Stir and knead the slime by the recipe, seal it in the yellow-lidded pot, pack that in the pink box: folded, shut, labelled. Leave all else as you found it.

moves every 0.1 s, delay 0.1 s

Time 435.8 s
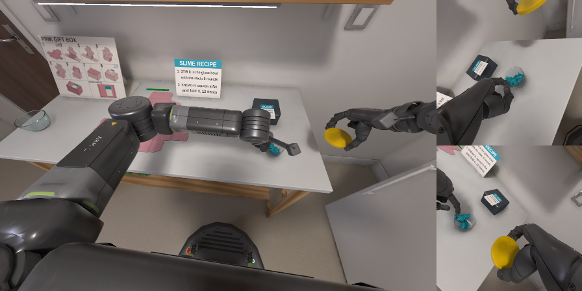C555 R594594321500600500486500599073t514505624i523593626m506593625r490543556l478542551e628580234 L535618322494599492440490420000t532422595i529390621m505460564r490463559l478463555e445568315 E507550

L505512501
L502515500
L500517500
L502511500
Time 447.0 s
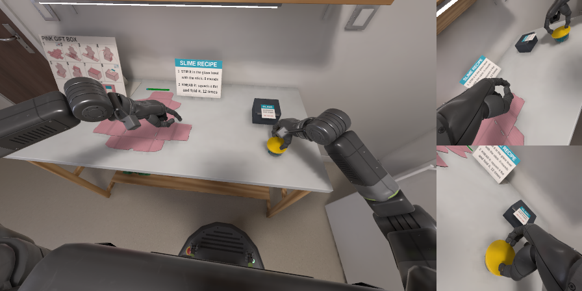C555 R557617336500600502486497599047t515516624i523578625m506578626r490540567l479539560e609601257 L449596334505600507440509420000t532422595i529391622m505460564r490463559l478463555e367555268 E507550

R502507500
R502507501
R503507502t501500500m500504501
R503508502t501499500
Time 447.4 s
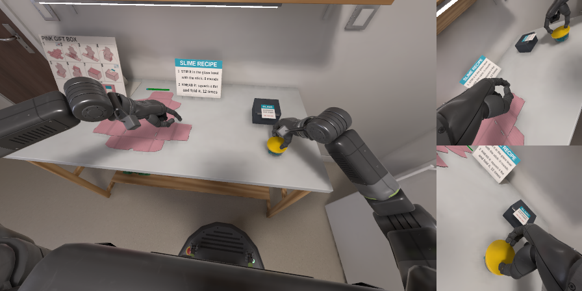C555 R557617336499600502486498599047t516516625i523578625m506578627r490540567l479539560e609600257 L449596334505600507440509420000t532422595i529391622m505460564r490463559l478463555e367555268 E507550

R503508502
R503505502t500499499m500501499
R503505502t499500500m500497498
R503505502
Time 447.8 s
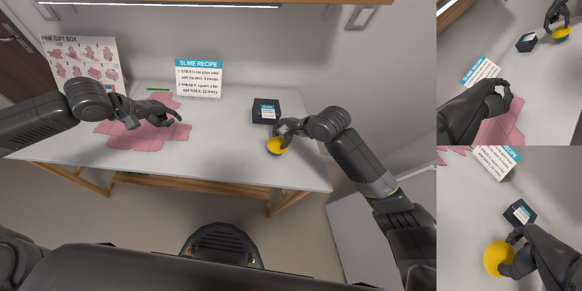C555 R558617337499600500486500599051t517514624i523578625m506582627r490540567l479539560e609600258 L449596333505600507440509420000t532422595i529391622m505460564r490463559l478463555e367555267 E507550

Rt498502500
hold
Rt497503500m500499500
hold
Rt497503500
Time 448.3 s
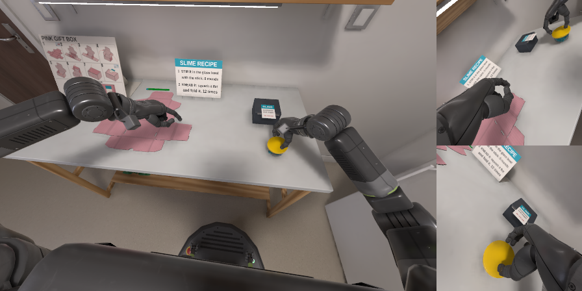C555 R558617337499600499486501599050t516514624i523578625m506579626r490540567l479539560e609600258 L449596334505600507440509420000t532422595i529391622m505460564r490463559l478463555e367555268 E507550

Rt498503500
R502504500t498503500
R502502500t499504500i500498500m500498500
R501495500t500509499i500496500m500495499r500500499l500500499
R498488497501500500500t501514498i500493499m500493498r500500497l500500497
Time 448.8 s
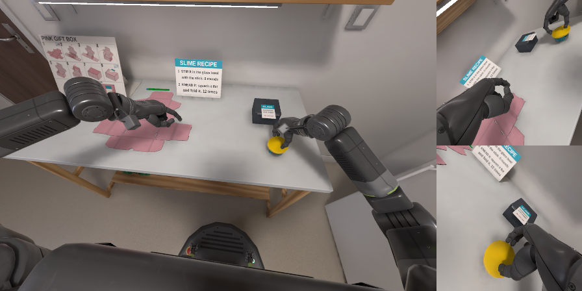C555 R558617337499600499486501599047t515515624i523578625m506578626r490540567l479539560e609600258 L449596333505600507440509420000t532422595i529391622m505460564r490463559l478463555e367555267 E507550

R488487489t501511498
R477493481t500495501i500502501m500502501r500500501l500500501
R472498478i500504501r500500502l500500502
R482499485m500504501
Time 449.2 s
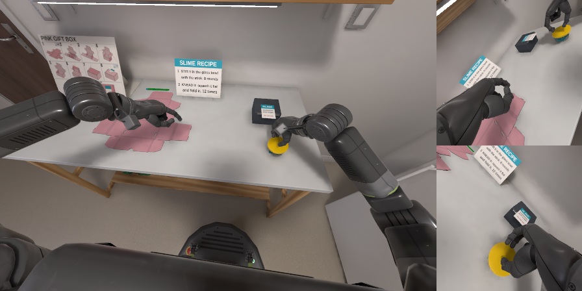C555 R551614332499600500486500599036t515523624i524574625m506574625r490540565l479539558e606601259 L449596333505600507440509420000t532422595i529391622m505460564r490463559l478463555e367555267 E507550

R494500494
hold
hold
R486503488
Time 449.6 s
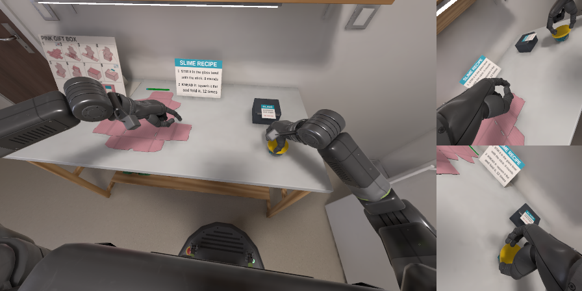C555 R548614329499600500486500599044t515518625i523576626m506576625r490540566l479539559e606602259 L449596333505600507440509420000t532422595i529391622m505460564r490463559l478463555e367555267 E507550

R473507478 L501498500
R477513481
R492517492500500499500
R503513499
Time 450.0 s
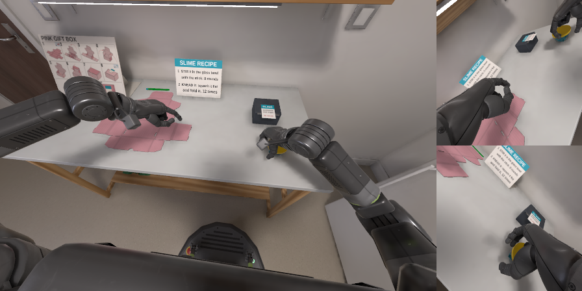C555 R541618323500600500486500599044t515517625i523576626m506576625r490540566l479539559e603606258 L449596334505600507440509420000t532422595i529391622m505460564r490463559l478463555e367555268 E507550

R508507502 L501499499
R508501502
R505500501
R504499500
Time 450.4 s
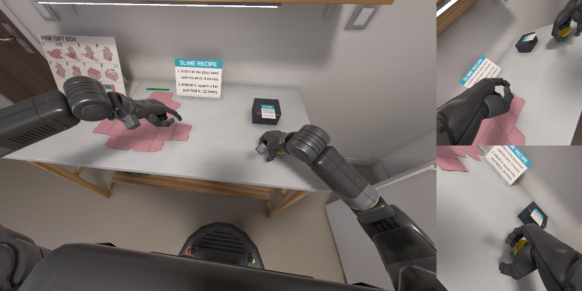C555 R543621324500600500486500599044t515517625i523576626m506576625r490540566l479539559e603606257 L449596333505600507440509420000t532422595i529391622m505460564r490463559l478463555e367555267 E507550

R504500500
R504499501
R504499501
hold
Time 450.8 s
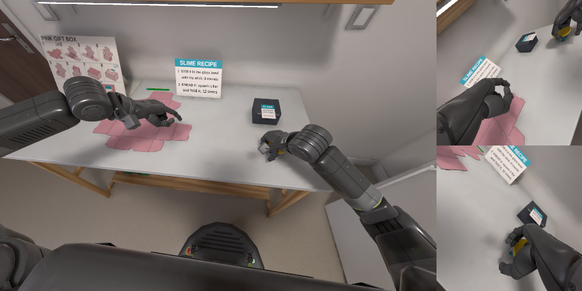C555 R544621324500600500486500599044t515517625i523576626m506576625r490540566l479539559e605605256 L449596333505600507440509420000t532422595i529391622m505460564r490463559l478463555e367555267 E507550

R500499499
R496496498
R495491498
R500484500
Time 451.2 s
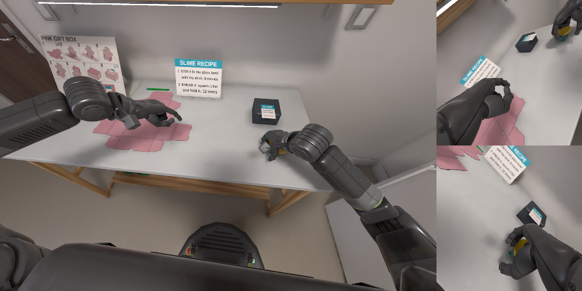C555 R543620324500600500486500599044t515517625i523576626m506576625r490540566l479539559e604605257 L449596333505600507440509420000t532422595i529391622m505460564r490463559l478463555e367555267 E507550

R507480504
R517485512
R526493520
R531498524
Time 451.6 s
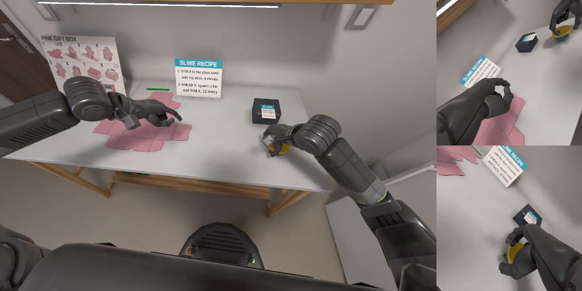C555 R548614328500600500486500599044t515517625i523576626m506576625r490540566l479539559e606601259 L449596333505600507440509420000t532422595i529391622m505460564r490463559l478463555e367555267 E507550

R531498523
R520498514
hold
hold
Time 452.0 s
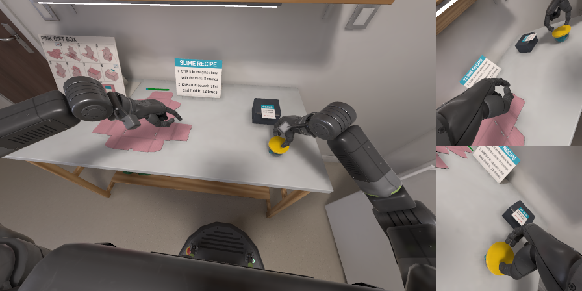C555 R557613335500600500486500599044t515517625i523576626m506576625r490540566l479539559e608599259 L449596333505600507440509420000t532422595i529391622m505460564r490463559l478463555e367555267 E507550

hold
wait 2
L500499499
hold
hold
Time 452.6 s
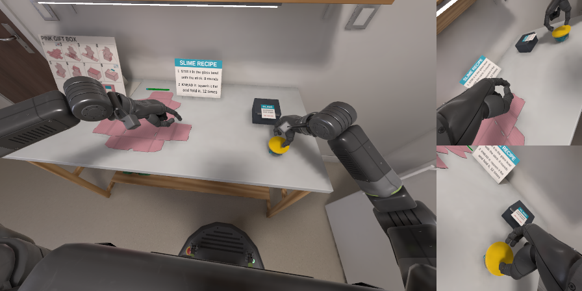C555 R557613335500600500486500599044t515517625i523576626m506576625r490540566l479539559e609599258 L449596333505600507440509420000t532422595i529391622m505460564r490463559l478463555e367555267 E507550

hold
R501505499
R500510499
R500511499
R500508499
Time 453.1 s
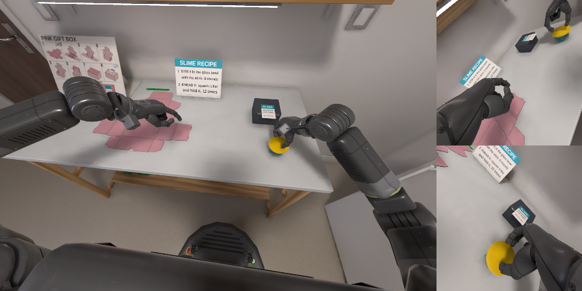C555 R557615335500600500486500599044t515517625i523576626m506576625r490540566l479539559e609600257 L449596333505600507440509420000t532422595i529391622m505460564r490463559l478463555e367555267 E507550

R500507499500500501500
R501509499
R501511499
R501514498m500501502
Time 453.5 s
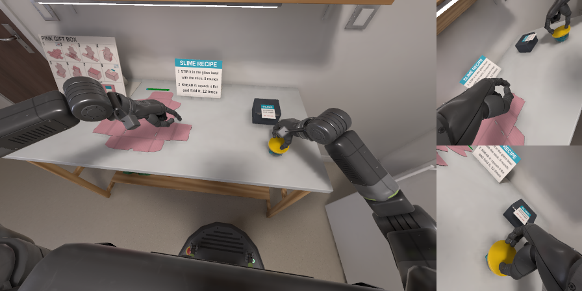C555 R557617336499600502486498599043t515517625i523575625m506575624r490540566l479539559e609601256 L449596334505600507440509420000t532422595i529391622m505460564r490463559l478463555e367555268 E507550

Rm500502502
Ri501502500
hold
Rm500503503
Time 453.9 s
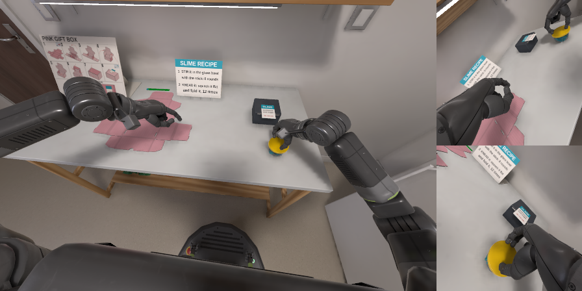C554 R557618336500600503486497599043t515517625i523575625m506575624r490540566l479539559e609601256 L449596334505600507440509420000t532422595i529391622m505460564r490463559l478463555e367555268 E507550

hold
R501511499
hold
Ri500499500
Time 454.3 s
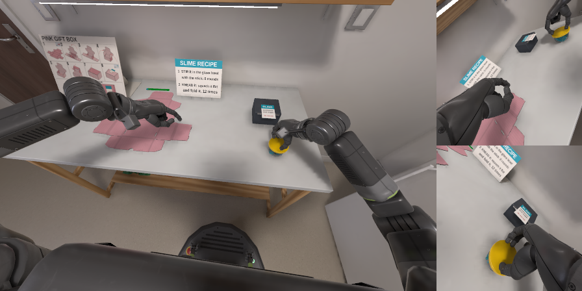C554 R557618336499600501486499599044t515518624i524577625m506576626r490540566l479539560e609601257 L449596334505600507440509420000t532422595i529391622m505460564r490463559l478463555e367555268 E507550

R501509499t500497500i500502500m501505501
R501500499t500493500i500505500m501509501
R501489498t500492500m501510501
R503479497501499500500t500492500m500510501
R506472492501497500500t500498500m500501499
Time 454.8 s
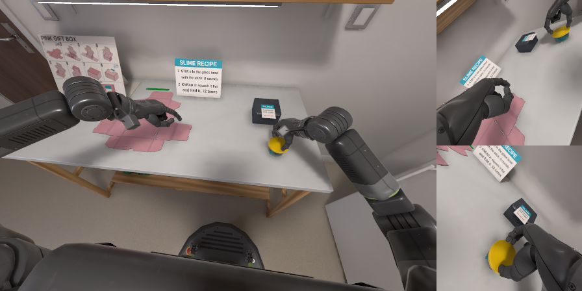C555 R557615335500600500486500599056t515511624i524581625m507584626r490540566l479539560e608600257 L449596333505600507440509420000t532422595i529391622m505460564r490463559l478463555e367555267 E507550

R513469481503492501500t500501500m499497499
R520466471505486501500
R525465464505483502500
R524468465504484502500m500499500
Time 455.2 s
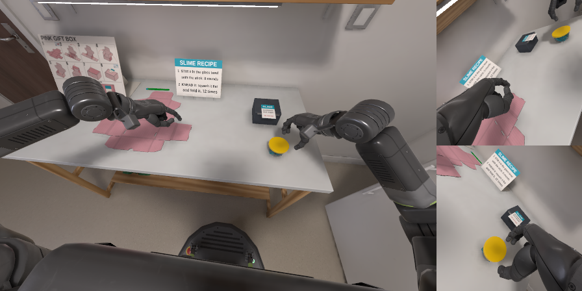C555 R564601325498600506469494595056t515511624i524582625m506583625r490540566l479539560e619592248 L449596333505600507440509420000t532422595i529391622m505460564r490463559l478463555e367555267 E507550

R515479477503490501500
R506491491
hold
R500500501
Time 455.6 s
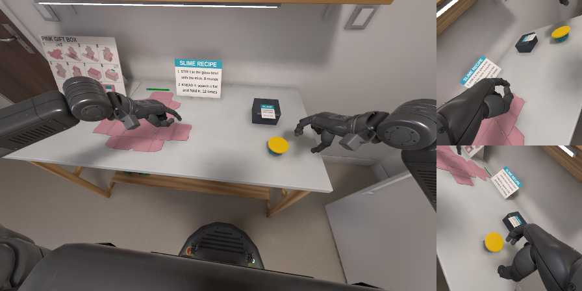C555 R568596319497600508461491592056t515511624i524582625m506582626r490540566l479539560e624587241 L449596333505600507440509420000t532422595i529391622m505460564r490463559l478463555e367555267 E507550

hold
hold
B500502500
B501508500
B502517500
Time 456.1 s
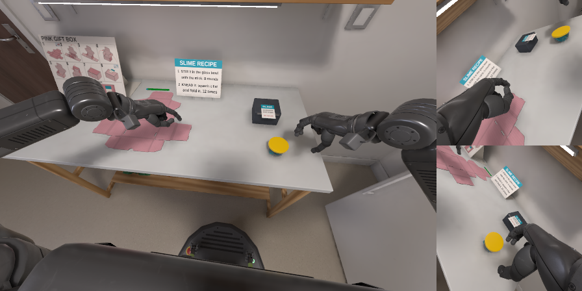C555 R568596319496600508461491592056t515511624i524582625m506582626r490540566l479539560e623587241 L449595333505600507440509420000t532422595i529391622m505460564r490463559l478463555e365555268 E507550

B503526500
B504535501
B504542501
B505550500
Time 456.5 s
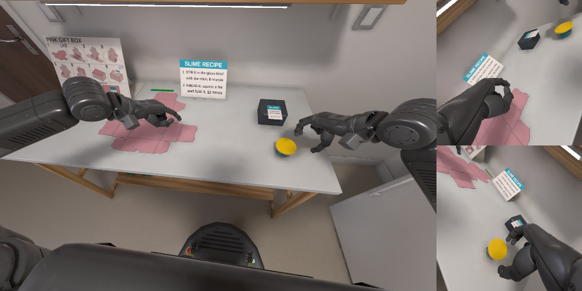C555 R568596319496600508461491592056t515511624i524582625m506582626r490540566l479539560e623587241 L448595333505600507440509420000t532422595i529391622m505460564r490463559l478463555e365555267 E507550

B506556500
B507560501
B507564501
B507567501
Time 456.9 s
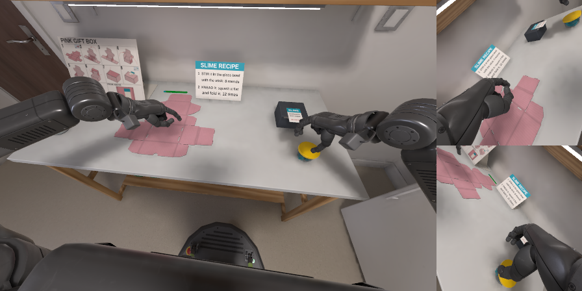C555 R568596319496600508461491592056t515511624i524582625m506582626r490540566l479539560e620587242 L449595333505600507440509420000t532422595i529391622m505460564r490463559l478463555e363555268 E507550

B507569501
R499499500 B507569501
B507567500
B507566500
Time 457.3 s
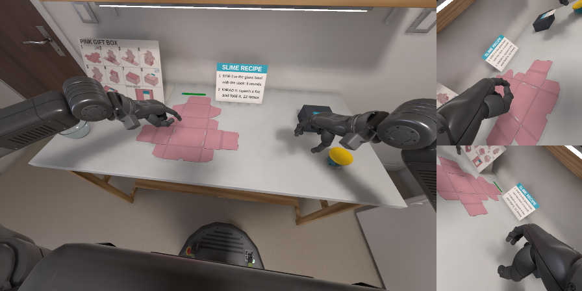C555 R568596319497600508461491592056t515511624i524582625m506582626r490540566l479539560e621587242 L449596333505600507440509420000t532422595i529391622m505460564r490463559l478463555e363555268 E507550

B507562501
B507557501
B506551501
B505545500
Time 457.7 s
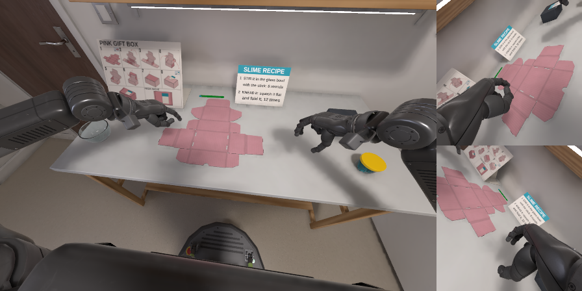C555 R569596319497600508461491592056t515511624i524582625m506582626r490540566l479539560e622587241 L449596333505600507440509420000t532422595i529391622m505460564r490463559l478463555e365555268 E507550

B504537500
B503530500
B502521500
B501512500
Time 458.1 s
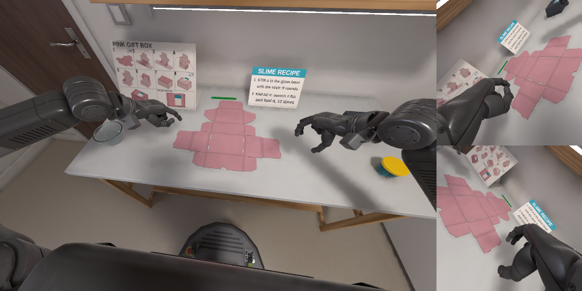C555 R569596319497600508461491592056t515511624i524582625m506582626r490540566l479539560e624587240 L449596333505600507440509420000t532422595i529391622m505460564r490463559l478463555e367555267 E507550

hold
hold
hold
hold
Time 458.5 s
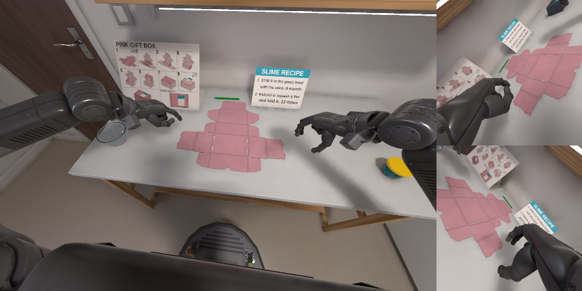C555 R569596319497600508461491592056t515511624i524582625m506582626r490540566l479539560e625587240 L449596333505600507440509420000t532422595i529391622m505460564r490463559l478463555e367555267 E507550

hold
hold
hold
hold
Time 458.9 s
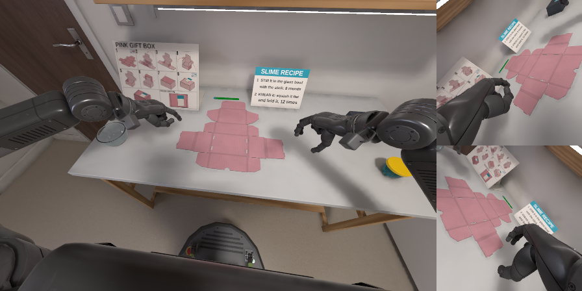C555 R568596319497600508461491592056t515511624i524582625m506582626r490540566l479539560e624587241 L449596333505600507440509420000t532422595i529391622m505460564r490463559l478463555e367555267 E507550

E499500
E492496
E482490
E479488
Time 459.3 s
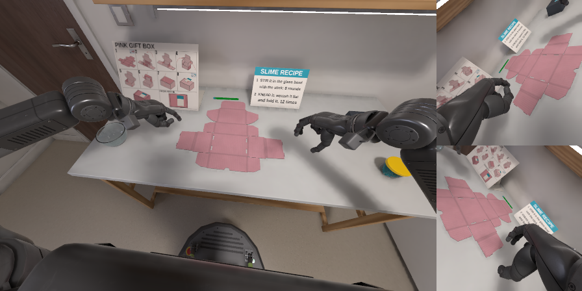C554 R567596320496600508460491591056t515511624i524582625m506582626r490540566l479539560e624587243 L447596333505600507441509419000t532422595i529391622m505460564r490463559l478463555e366555265 E506550

hold
hold
hold
hold
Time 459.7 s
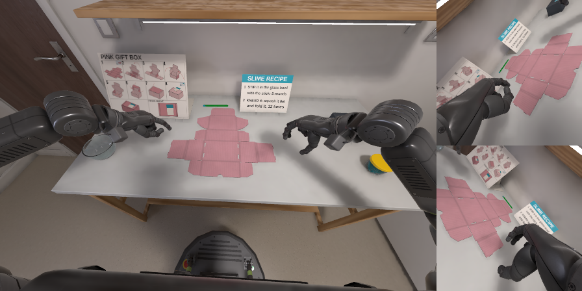C552 R561597324496600508454491588056t515511624i524582625m506582626r490540566l479539560e623588250 L441597329505600507447509416000t532422595i529391622m505460564r490463559l478463555e364556256 E503547

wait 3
Lt500501501
Lt499513514i496500501m500500501
Lt495537528i491502502m500499505r500499502l501500500
Lt489574529i490504502m501499506r500499504l501499502
Lt487572516i491504501m501498508r500499505l501499504
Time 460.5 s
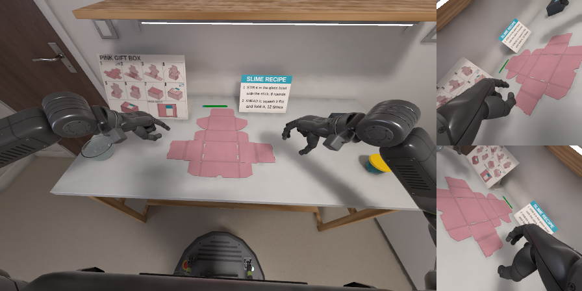C552 R561597324496600508454491588056t515511624i524582625m506582626r490540566l479539560e623588250 L441597329505600507447509416015t528455622i521392623m506459568r490462560l478462555e364556256 E502547

Lt487555502l501500502
Lt492528495i497501500m500498504l500500502
Lr500499501
hold
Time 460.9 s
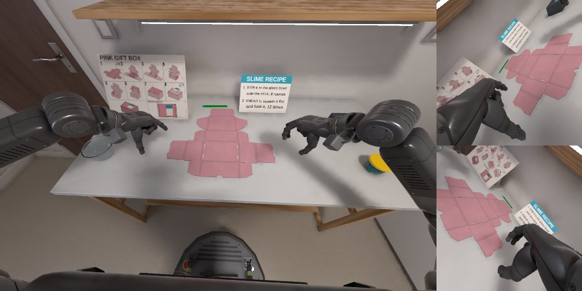C552 R561597324496600508454491588056t515511624i524582625m506582626r490540566l479539560e623588250 L441597329505600507447509416070t516511623i515394624m506457574r490461564l478462558e364556256 E502547

Lr500499501l501499501
Lr500499501
Rt500497501i499504501m500501500r500500501 Ll500499501
Rt500490501i498512502m500508501r500499515l501498506 Lr500499501
Rt500482500i498520500m499517501r498515544l500502529
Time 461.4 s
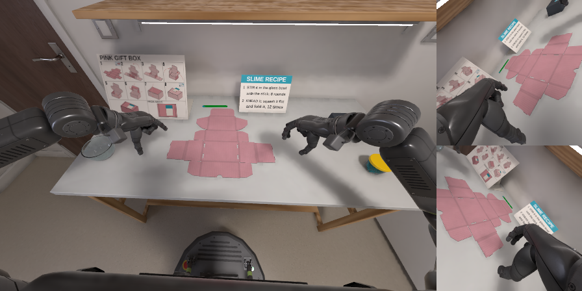C552 R561597324496600508454491588063t515508625i523587626m506584626r490539569l479538561e623588250 L441597329505600507447509416072t515512623i515395624m506457574r491460565l479461560e364556256 E502547

Rt500480498i498519498m498521500r497542554l497527547
Rm498516499r496565539l493557539
Rr499553514l493563514
hold
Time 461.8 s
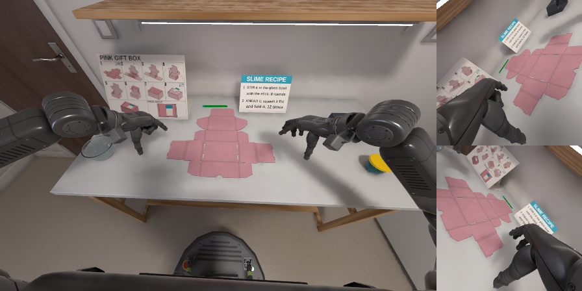C552 R561597324496600508454491588096t515489623i521605624m504605626r486597624l473587609e623588250 L441597329505600507447509416072t515512623i515395624m506457574r491460566l478461560e364556256 E502547

Rr501510498l499514495
Rl500505497
R498500501500499500500t500502501i500498501m500498500r500500499l501500500 L502500499500499500500t500492502i500508502
R483505508500492499500t500507501i500493501m500493500r500493499l500496502 L518507495500495500500t500486502i500514502
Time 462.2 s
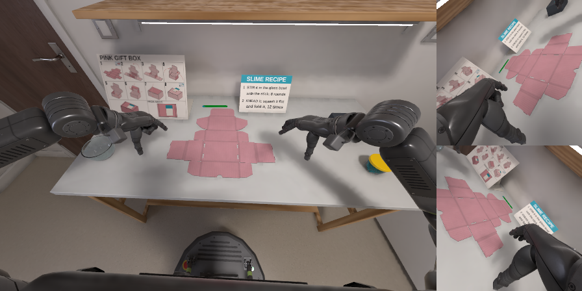C552 R560597324496600508454491588096t515488623i521605624m504606626r487606622l472603603e622588251 L441597329505600508447509416070t515511623i515396624m506457574r491459566l478461560e364556256 E502547

R465510517499483499500t500511501i500489501m500489500r500489500l500493504 L536516490500490500500t500484500i500517497
R454513523498478498500t500514501i500487500m500489500r500488500l500493504 L546521488500486500500t500487495i500512493
R451514524499477498500i500489500m500489500r500488500l500493503 L549520488500485500500t500490489i500511486
R452513523499478498500i500489500m500488500r500488500l500490503 L549519487500485500500t500489484i501511486
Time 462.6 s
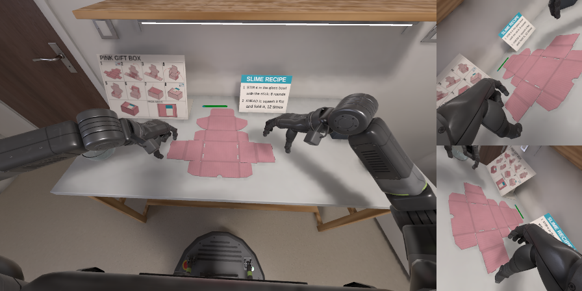C552 R544602332497600505431494572073t515503626i521590625m504593626r487592622l472594607e611594266 L458604324503600508462508408041t516492620i515416618m506457574r491459566l478461560e372563272 E502547

R452513522499477499500t500503498i500495500m500489500r500495500l500493502 L549519486500485500500t500490486i500506491e547525555
R452512522499477499500t500507499i500496500m500495500r500495500l500496500 L549519486500485500500t500495492i500503495e555525552
R452513522500477499500t500501500r500497500l500499499 L549520486500485500500t499500499i499498500e562527546
R452513522500478499500t501512500i500491500m500496499l499501499 L546522487500486500500t500497500i501504498m500500499r499500499l500500499e564529536
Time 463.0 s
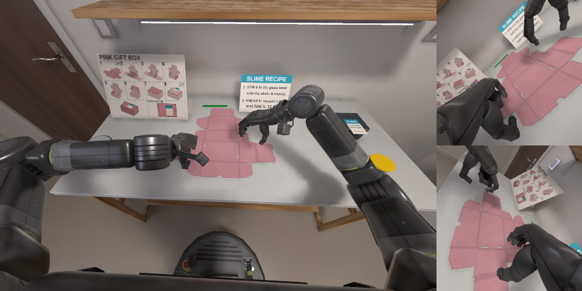C552 R523608342498600502411498545060t515508624i521584626m504583626r487584622l474583611e594595282 L478613319502600508483508402029t516484607i516423608m506457574r491459566l478461560e394574293 E502547

R453514521500478499500t500503500i500498500m500498500l499504498 L541525488501487500500t500498499i500502499m500499500r499500500l501500500e559529525
R455516519499479498500t501509500i500496500m500497500l499503498 L528534491501491501500t500496499i500503500l501500499e540528511
R462520517500481498500t500498500i500503500m500501500l499501498 L513540495t501500499i500499500m500500501r500500501l501500500e517524498
R475532511500488499500l499502498 L503530497e503516494
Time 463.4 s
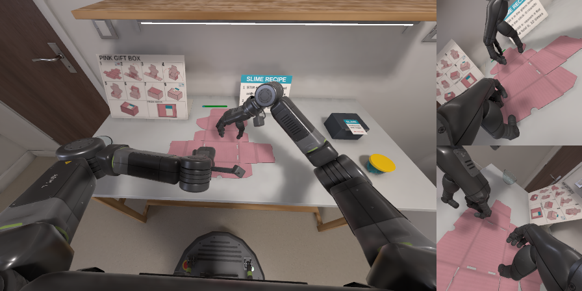C552 R505615350501600500401501517050t515515625i521580626m504581625r488583622l473582611e575592293 L490627315500600509496509400025t516481607i516425608m506456574r490460566l479461559e410585298 E502547

R488541505 L500512498e499506497
R498531500
R501513499 L501499499
hold
